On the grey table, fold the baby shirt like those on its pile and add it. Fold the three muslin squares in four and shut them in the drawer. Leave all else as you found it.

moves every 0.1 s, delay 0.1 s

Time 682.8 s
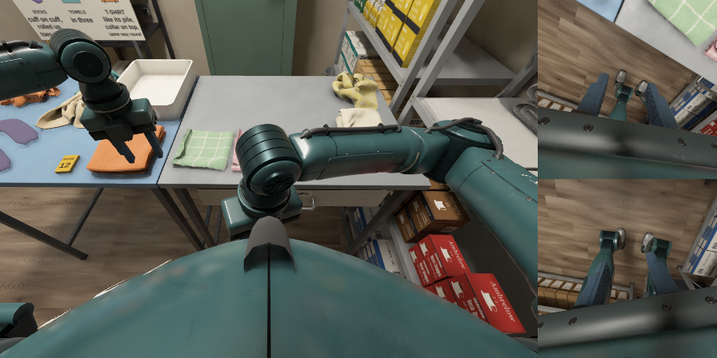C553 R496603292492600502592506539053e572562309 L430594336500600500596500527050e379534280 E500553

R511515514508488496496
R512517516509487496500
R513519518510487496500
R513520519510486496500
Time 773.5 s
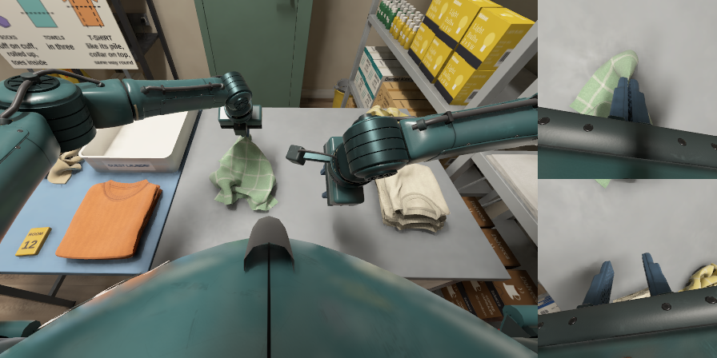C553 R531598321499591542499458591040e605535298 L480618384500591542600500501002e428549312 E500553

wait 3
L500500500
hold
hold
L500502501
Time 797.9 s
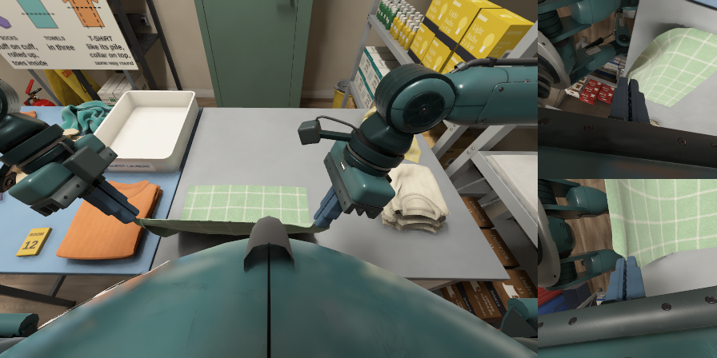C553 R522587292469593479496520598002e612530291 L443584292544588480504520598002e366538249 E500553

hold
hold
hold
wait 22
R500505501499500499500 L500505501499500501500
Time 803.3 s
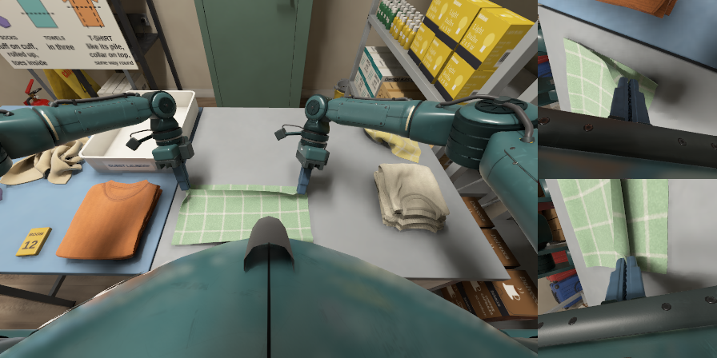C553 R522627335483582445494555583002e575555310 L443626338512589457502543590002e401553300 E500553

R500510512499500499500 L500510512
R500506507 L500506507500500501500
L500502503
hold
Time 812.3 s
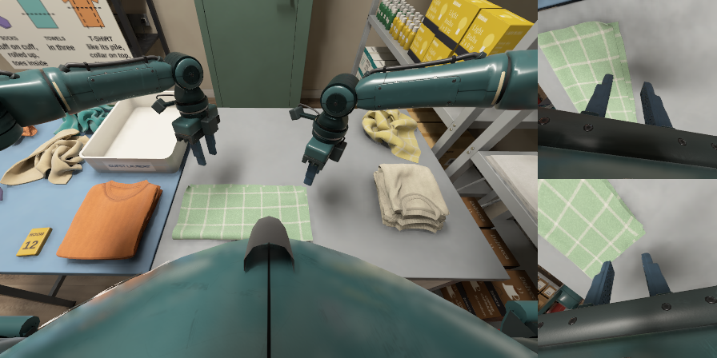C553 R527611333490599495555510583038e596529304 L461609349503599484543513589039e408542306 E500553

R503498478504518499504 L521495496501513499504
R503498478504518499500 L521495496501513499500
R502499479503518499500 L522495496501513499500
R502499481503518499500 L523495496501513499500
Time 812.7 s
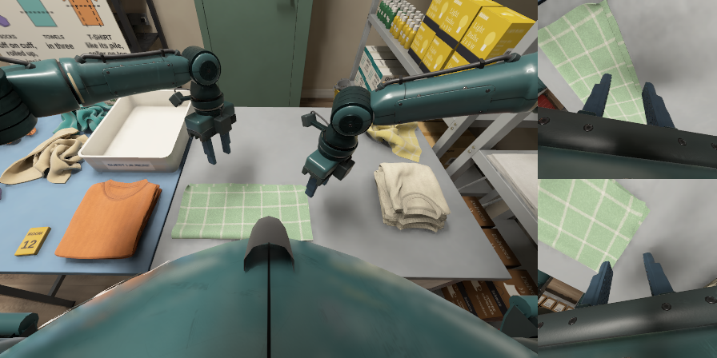C553 R529609324491600504575504566042e600526301 L470606348502599484559512580043e414540308 E500553

R503499482503517499500 L522496496501513498500
R502499483503516499500 L522497496501513498500
R502499486503514499500 L523498496501513499500
R501499489503512499500e499496501 L522499496501512499500e518497504
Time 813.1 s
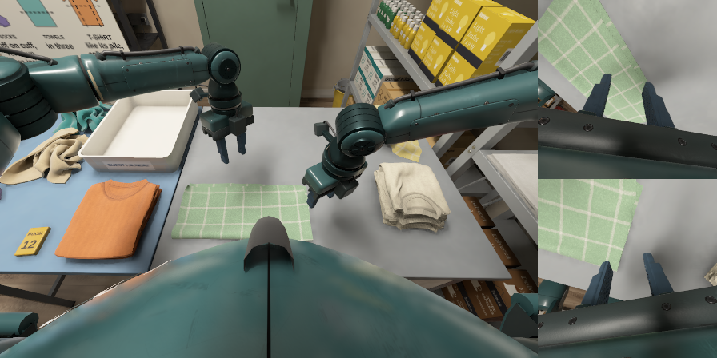C553 R529609316494599511589500545042e601525300 L480604346501599486574509566043e420540310 E500553

R501500491503511500500e499497501 L523500496500512499500e518497504
R500503492502510501500e499501501 L523502496500512499500
R499505493501509502500 L525506495499512499500
R497506494501509502500 L526509495499513499500
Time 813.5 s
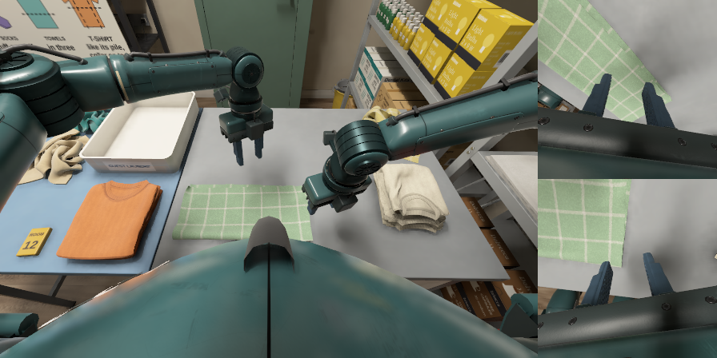C553 R530611312496599516596500529042e601526300 L491606344499599485586508550043e429541313 E500553

R496509494501508502500 L528512494499513498500
R495512495501508502500 L529515494499513498500
R495513496501508502500 L529517494499514499500
R495514496501507501500 L529518494499514499500
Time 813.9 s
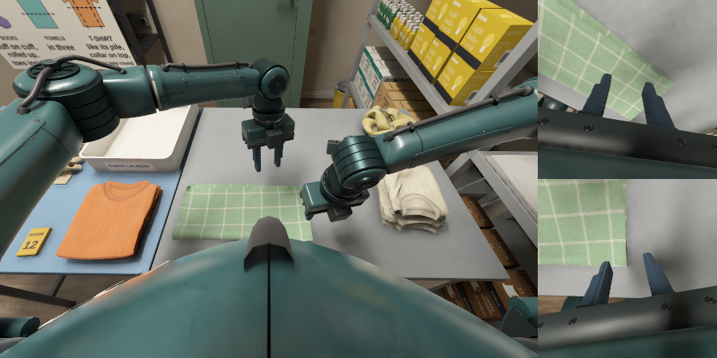C553 R528615310495598517598502518042e599531302 L502611342498599484594507534043e440546313 E500553

R494515496501506501500 L528519494499513499500
R494515496501506502500 L527519494500512499500
R494514496501506502500 L526519494500511499500e529508496
R495513496501505501500 L524517495499511499500
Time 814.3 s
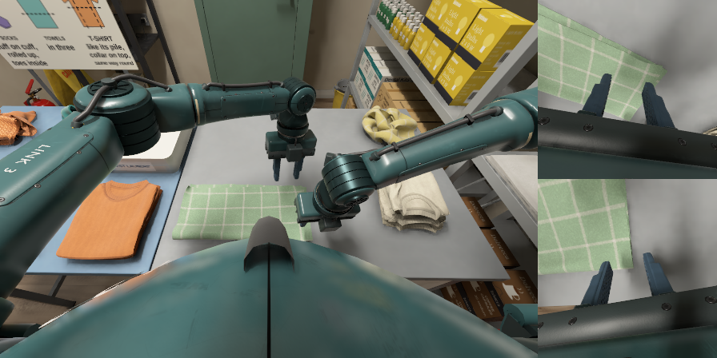C553 R525621308495598519600504509042e596537304 L514619339496598483599506515043e453551312 E500553

R495511497501504501500e492507505 L521514496499509499500
R496509498501504501500 L517512496500508499500
R497506499501503501500 L512509497500506499500
R499503499 L506504499
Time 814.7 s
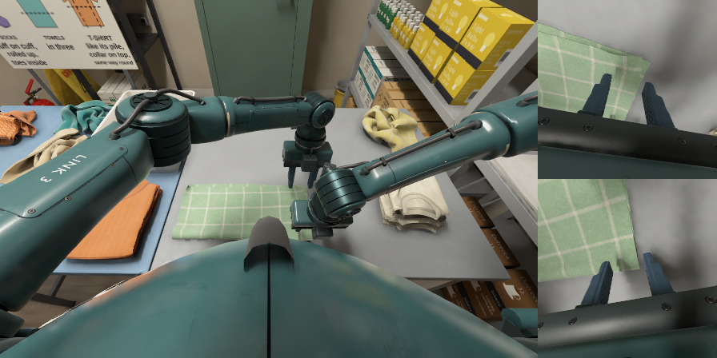C553 R523625307495598521600505502042e593539306 L522625337495598483600505501043e463554310 E500553

L502501500
hold
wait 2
R500503500 L500503500
R500506500 L500506500
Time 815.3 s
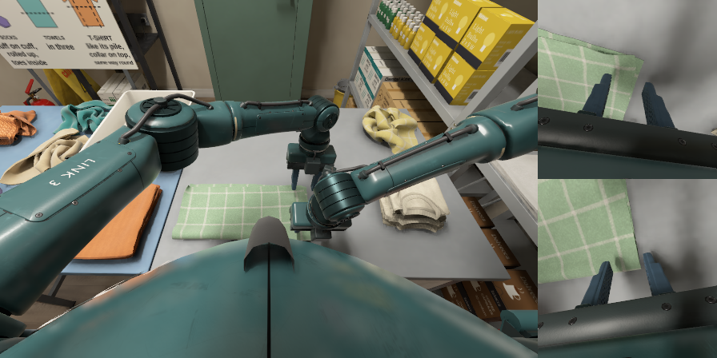C553 R523626307494598521600506502042e593540306 L523626337495598482600505500043e463554309 E500553

R500509500 L500508500
R500510501 L499509500
R500511500 L499510499
R500511500 L500510499
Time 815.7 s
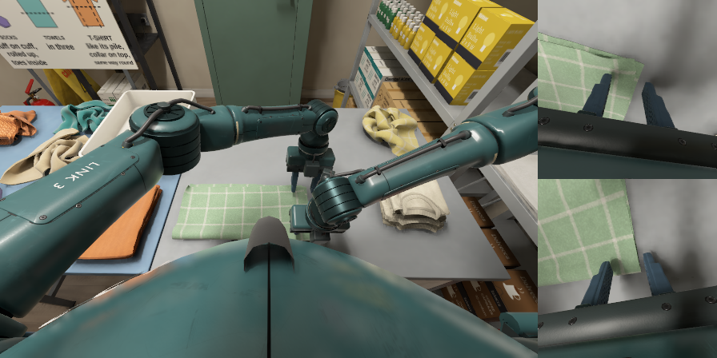C553 R523630307494598521600505502042e593543306 L523630337495598482600505500043e464556309 E500553

R500509500 L500509500
R500507500 L500507500
hold
hold
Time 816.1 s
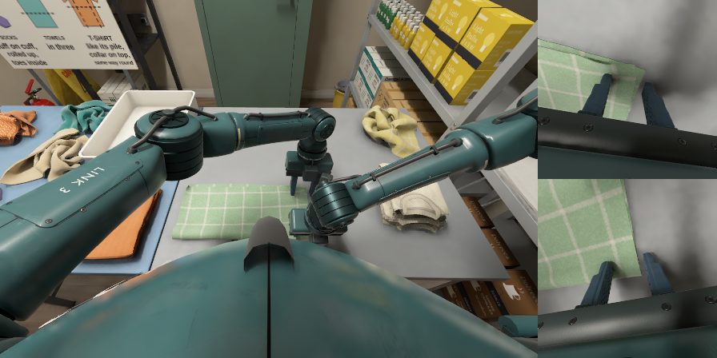C553 R523632308495597522600505502042e592545306 L523632337495598483600505500043e465558308 E500553

hold
R500504500499500501494 L500503500500500500494
hold
R498504500
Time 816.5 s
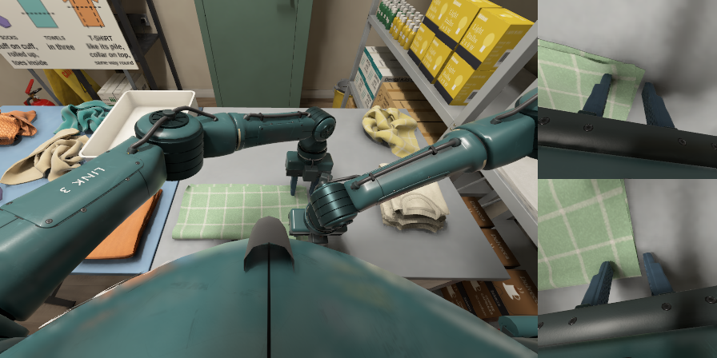C553 R524632308496598521600504502037e592544306 L523632337495598483600505500037e465558308 E500553

hold
R497504500500500501493 L500503500500500500494
R497504500500500501494
hold
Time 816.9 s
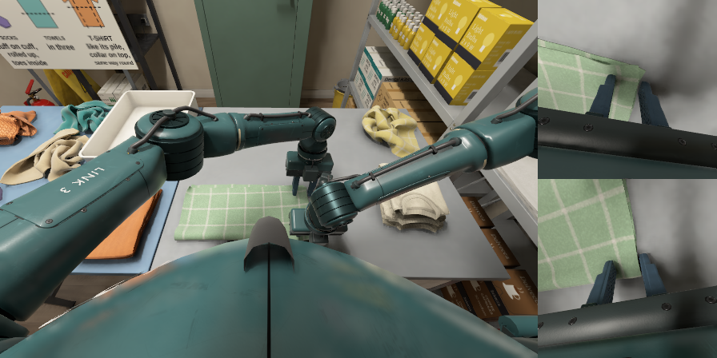C553 R523632308496598522600504502031e592544307 L523632337495598483600506500031e465558308 E500553

hold
R499504500499500501494 L500503500499500500494
hold
hold
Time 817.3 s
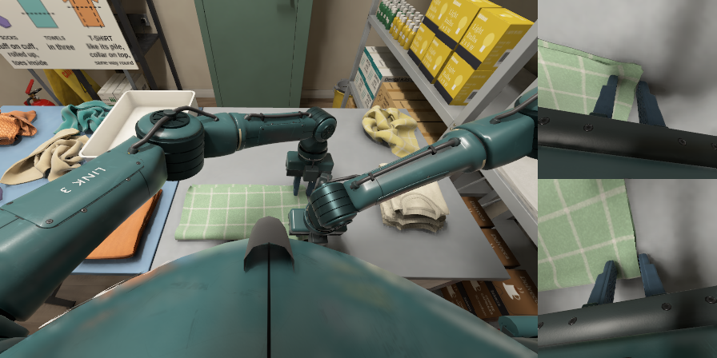C553 R523632308495598521600505502026e592544306 L523632337494598483600506500026e465558308 E500553

hold
R501504500500500500494 L500503500500500499494
hold
hold
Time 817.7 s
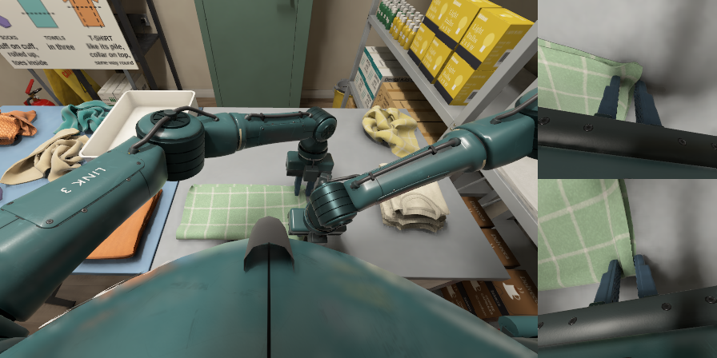C553 R523632308494598521600505502020e592545306 L523632337495598483600505500021e465558308 E500553

hold
R501504500500501500495 L500503500499500500494
hold
R502504500499500499494 L500503500500500499495
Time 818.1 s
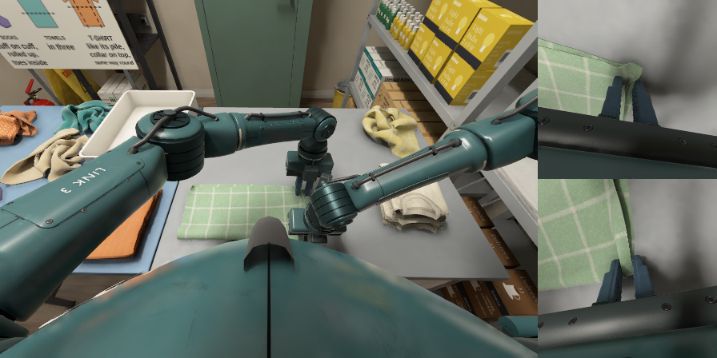C553 R523632308494597522600506501016e592545306 L523632337494598483600506500015e465558308 E500553

hold
R502505499499500499493 L500504501500500500496
R502505499500500500493
R502505499499500500495
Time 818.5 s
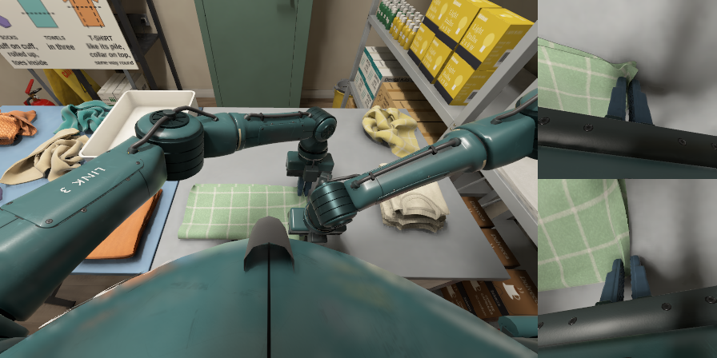C553 R523632308494597522600506502010e592545306 L523632337495598483600505500006e465558308 E500553

R502505499499500499495 L499504501
R502505499499500499495
hold
hold
hold
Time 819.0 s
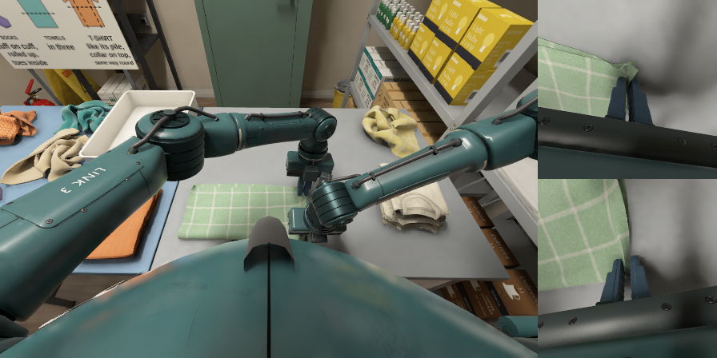C553 R523632308494597521600506502010e593545306 L523632337495598483600505500006e465558308 E500553

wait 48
R503503499 L500503501500499499500
R503502499499501498500 L501501501
R503500499499501497500 L501499501500500499500
R503497498500500497500 L501497501500500498495
R502495499500500498500 L501494501
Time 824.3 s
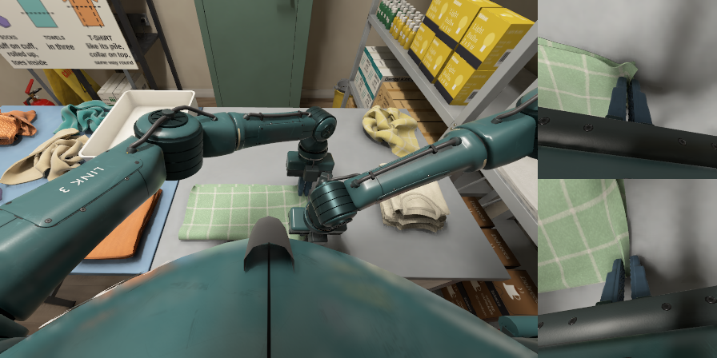C553 R524632308496598521600504501010e592544306 L524631337496598483600504500005e464558309 E500553

R500493499 L501493501500499498500
R499491499500500499500 L499491501
R497489499e495489503 L496490501500500498500
R494487500500500499500e493489504 L494487501
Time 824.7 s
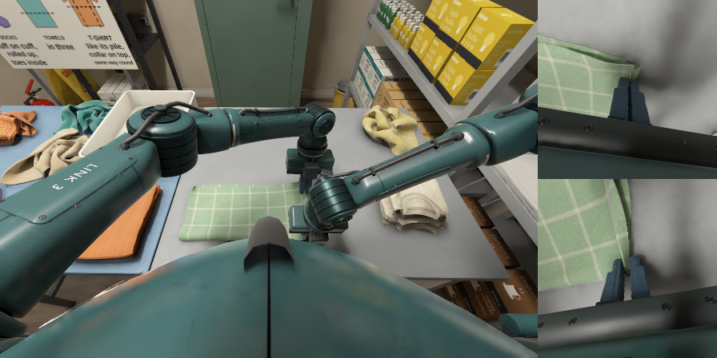C553 R524629307498598521600502501010e591541307 L524628337499598482600501501002e461556310 E500553

R491485500e491491504 L491485501499500498500
R488484500499500499500 L488484501
R487483500 L486483501500500498500
R486483500 L485483501500500498500
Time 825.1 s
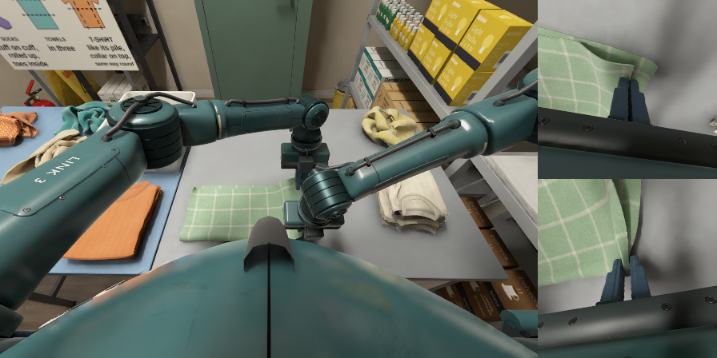C553 R519622308499598521600501501010e587538309 L519622337502598482600498500002e453553312 E500553

R484483500500500499500 L484482501499499498500
R482483499 L482483501499499498500e474489503
R478483500 L478482501499500497500e471487503
R474482500499500499500e475488507 L473481501499500496500
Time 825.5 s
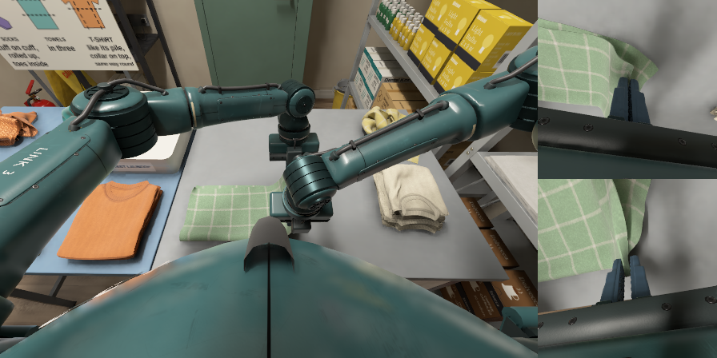C553 R511614308500598521600500501010e579534311 L511614337505598481600495501002e442548313 E500553

R470481500 L469480501499500495500
R467483500499500498500 L466482501500499495500
R466485499 L465485501500499495500
R466488500500500499500 L466488501499500495500
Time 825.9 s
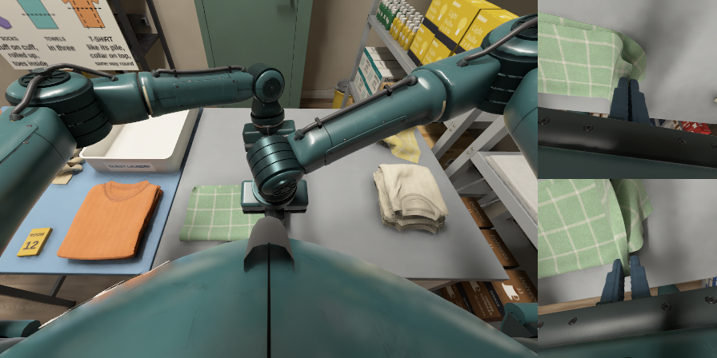C553 R497607308503598520600497501010e565531314 L497606337513597481599487502002e425546311 E500553

R467493500 L467492501499500495500
R469499500499500499500 L469498501499499495500
R470503500e469503499 L469503501500499495500
R470507500 L470507501500500495500
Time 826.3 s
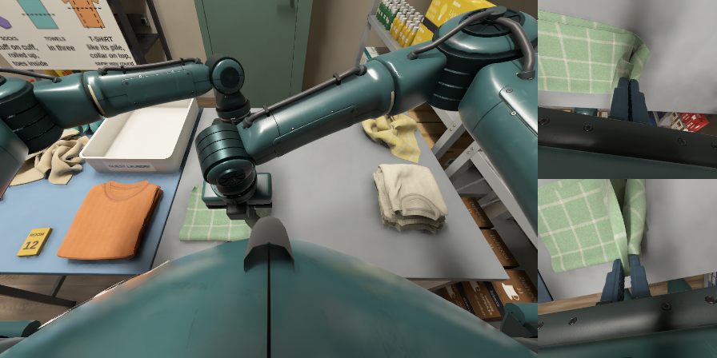C553 R485605308504598519600496500010e551532314 L485605337519596479598481503002e410547306 E500553

R471510500500500500500 L470510500500500495500
R472513500499500500500 L471512500500499495500e475505485
R472515500 L472514501500499495500e477504485
R474515500500500500500 L474515501500500495500
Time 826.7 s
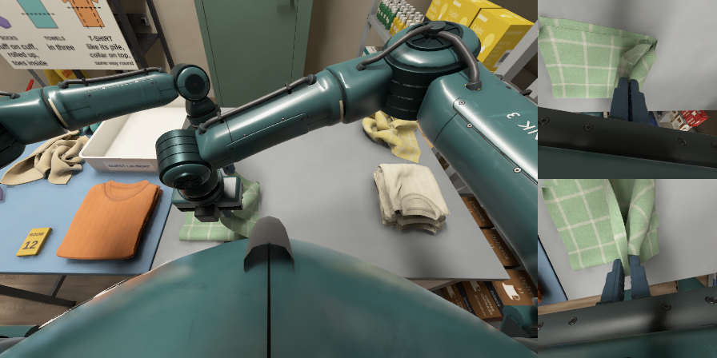C553 R472609308505598518600495500010e539536312 L473609337526594479597474504002e400549300 E500553

R476515500500500500500 L476515501501500495500
R478517500 L478515501501499495500
R479518500 L479517501500499495500
R480520500500500501500 L480520501500499495500
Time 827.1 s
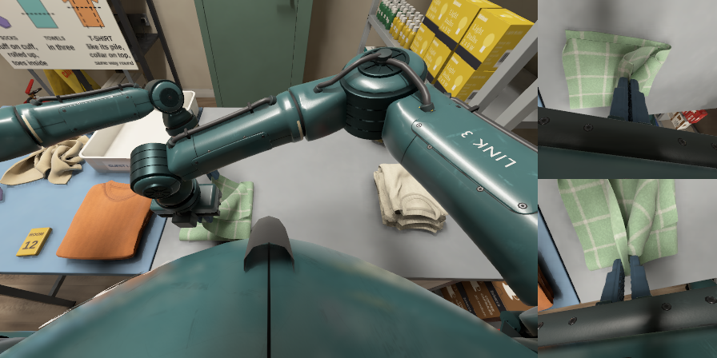C553 R462616308505598518600495500010e529541309 L462615337533592480594467504002e393553294 E500553

R481522500 L481521501500499495500
R483522500500499502500 L483521501500499495500
R484521500e490522492 L485520501500500495500
R487518500e491528491 L487517501501500495500
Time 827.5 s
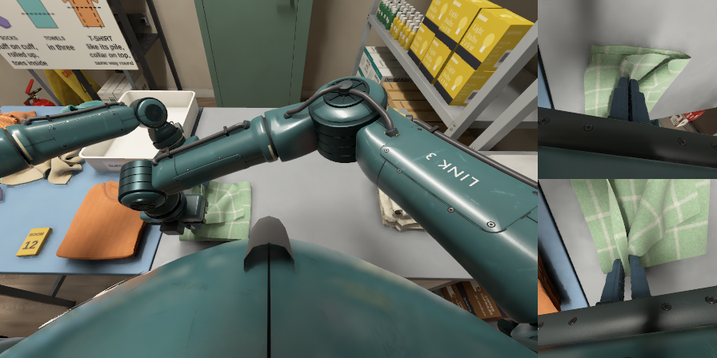C553 R454624308504598517600496501010e523549305 L454625337540589480592460505002e389557289 E500553

R490514500e495531491 L490513501501499496500
R494509500e499521494 L494507501
hold
L500500501
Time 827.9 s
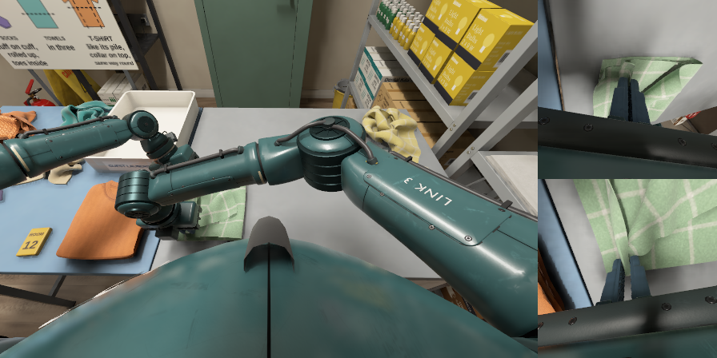C553 R451629308503598517600496501010e521557303 L451629337544588480590456505002e388559287 E500553

hold
hold
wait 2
R501501500500500500506 L501499501500500500514
L501499501500500500506
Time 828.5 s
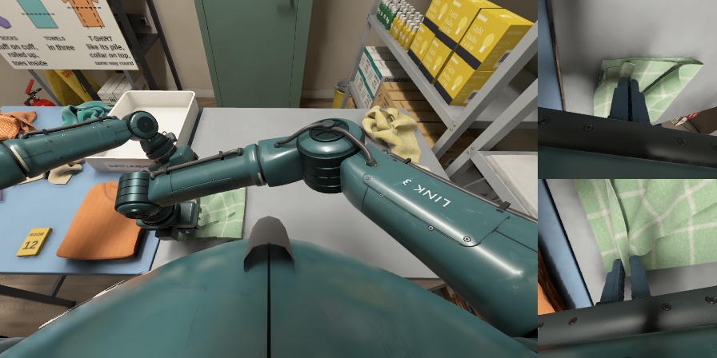C553 R450629308503598517600496501011e521557303 L451629337544588480590456505006e388559287 E500553

R501501500500500500514 L501499500500500500504
hold
R501500501500500500490
hold
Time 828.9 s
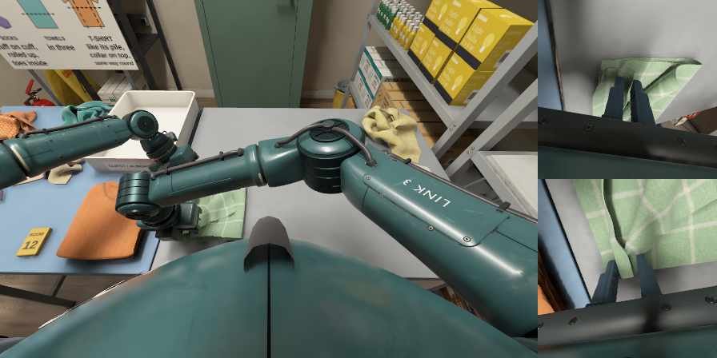C553 R451630308503598517600496501023e522558303 L451629337544588481590456505010e388559287 E500553

hold
hold
hold
hold
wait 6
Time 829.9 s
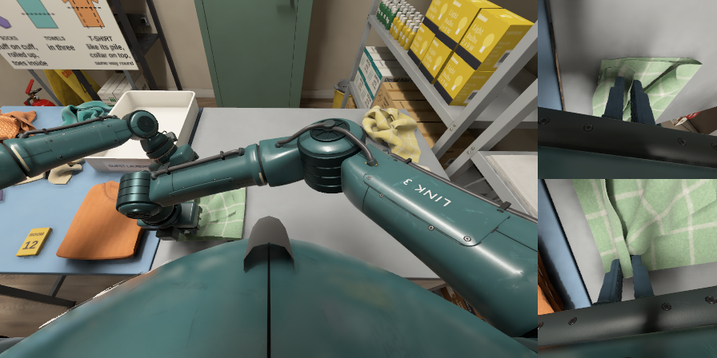C553 R451629308503598517600496501014e522557303 L451629337544588480590456505010e388559287 E500553

hold
hold
hold
hold
hold
hold
hold
hold
hold
hold
hold
hold
hold
hold
hold
hold
hold
hold
hold
hold
hold
hold
hold
hold
hold
hold
hold
hold
hold
hold
hold
hold
hold
hold
hold
hold
R500500500500500500504 L500500500500500500505
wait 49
R499500500500500501505 L499500500500500500504
R497500500 L497499500
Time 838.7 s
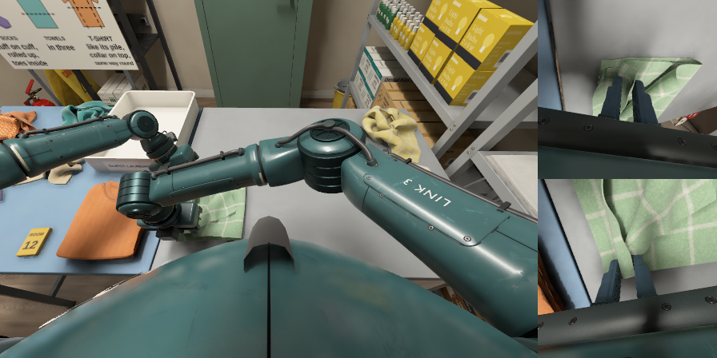C553 R451629308503598517600497501019e522558303 L451629337544588480590456505016e388559287 E500553

R495500500500500502497 L494499500500500501497
R491499499500500504500 L490499500500500503500
R488499500500499507500 L487499499500500504500
R486498500500499508500 L485498499500501505500
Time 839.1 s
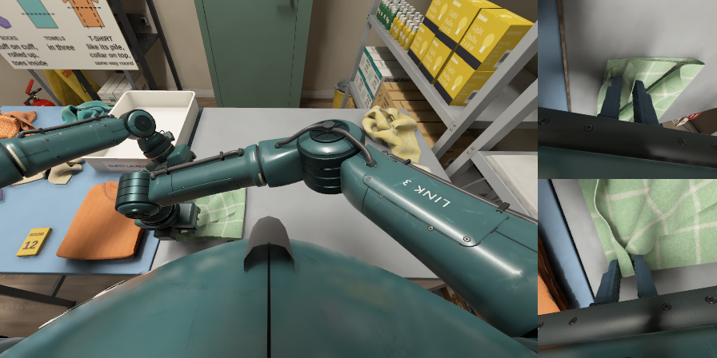C553 R447629308497598517600503501020e522558303 L447629337541589480591460505016e387558286 E500553

R486498500500499508500 L485498500500501506503
R488498499500500507500 L487497501500501506500
R491497500500500506505 L489497500500500506506e499492502
R495495500500499505500 L494495501500499506500
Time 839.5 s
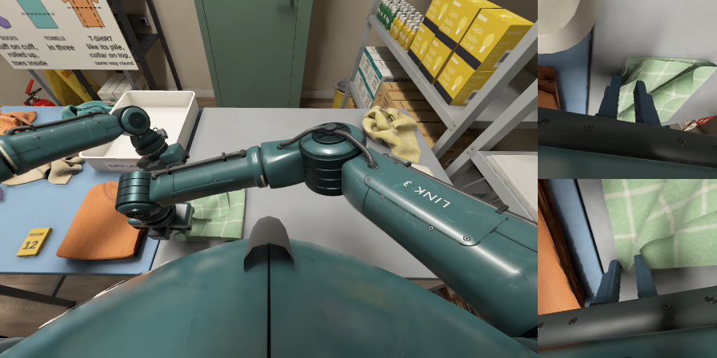C553 R442628308487598517599513502020e523559303 L441627337533592480595468504023e386555286 E500553

R500491500500498503509 L498491502500499506504
R504484500499498501500 L500485502501498506500
R507478500499498500504 L500481502501497507504
R510476499499498500500 L499479503501497507500
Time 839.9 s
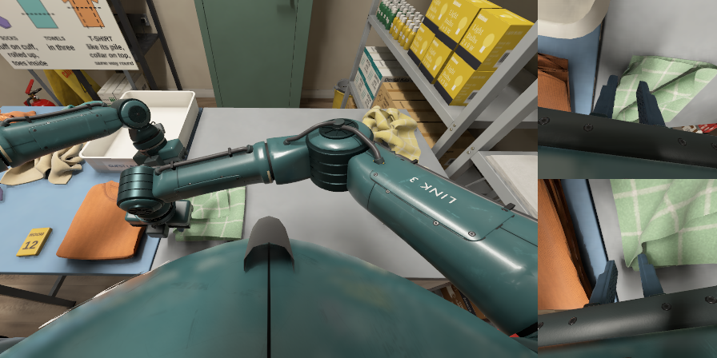C553 R443623308484597516599516504032e526557305 L440623338526595482597475507031e386552287 E500553

R512476499499497501500e514485510 L500479503500497506503
R513480500499497500500 L501483502500497506500
R516484499499496500503 L502487501501496505500
R523488498500493499500 L504490501501496503500
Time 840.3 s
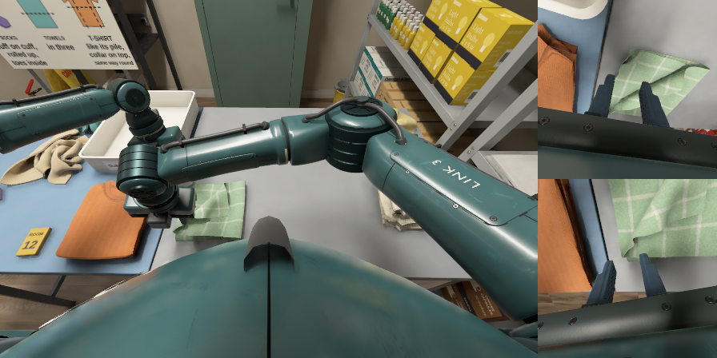C553 R448613307482597514598517508036e533551309 L441614339517597483598484511034e387548289 E500553

R531489499501490499500 L506492501501496502500
R538490500501488499500 L509493501501496503500
R544491499501487499500 L512493501502496503500e505493506
R549491499502485499500 L514493502502497502500
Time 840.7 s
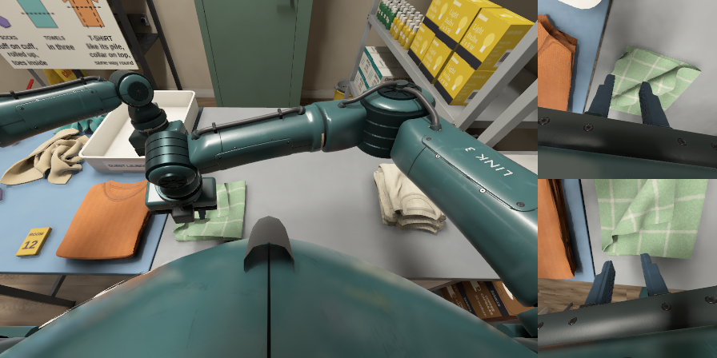C553 R465608307481597513595516526036e549548313 L444611339514598487598489518034e388546290 E500553

R552492499502484498505 L514494502501497502504
R554493499502483498500e555487499 L515495501501497502500
R554493499502483498500 L516495501501497502497
R553493498501483498500 L515495501501497502500
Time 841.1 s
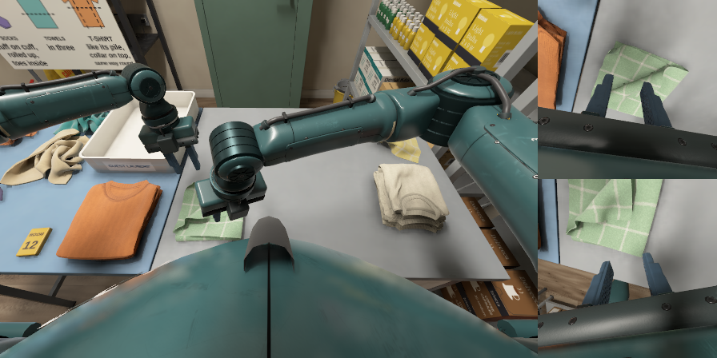C553 R487604306479597512586512549041e572543313 L451607340511599489597491522036e391545294 E500553

R550494498501484498500 L515495502501497502500
R546495499501486499500 L513496502501497501500
R540496499501488499500e542492481 L511497501501498501500
R532496500501490499500e533492483 L509497501501499501500
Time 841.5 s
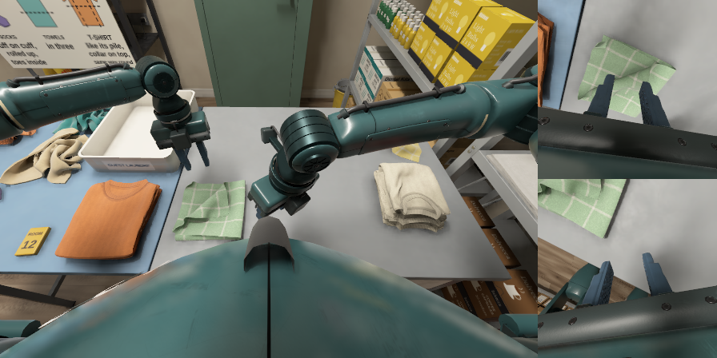C553 R505602306478597509575510565041e593540306 L456606341510599491596493525035e395544297 E500553

R523497499501492499500e522494487 L507498501501499501500
R512499500
R503499501
hold
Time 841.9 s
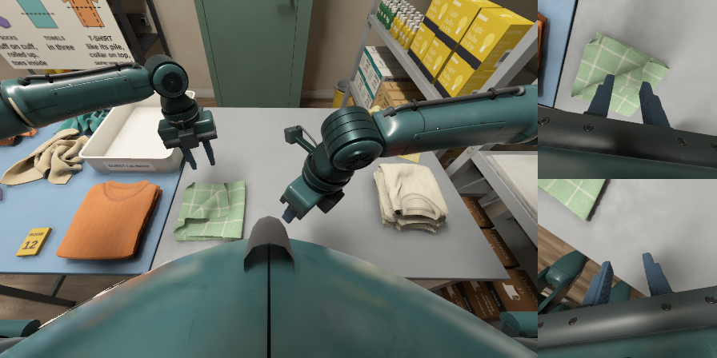C553 R513601306478597509569509572041e600539302 L458606341509599492596494526035e396544298 E500553

hold
hold
L503503496501496502507
L505505491503492503514
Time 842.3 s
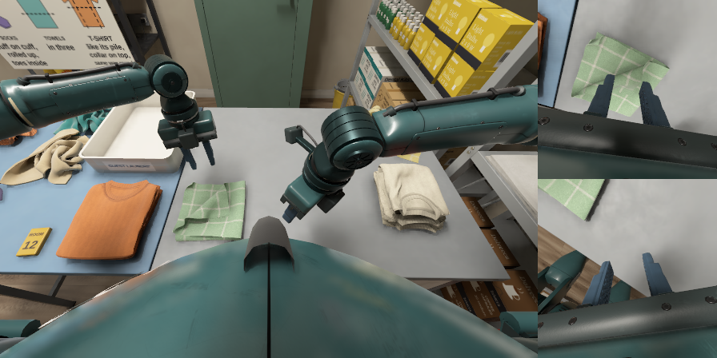C553 R513601306479597509569509572041e600539302 L459607340507600493595495530039e396544298 E500553

L507506487505489504500
L508507486506487505512
L509509484507485506500
L509509483507484507506e507500505
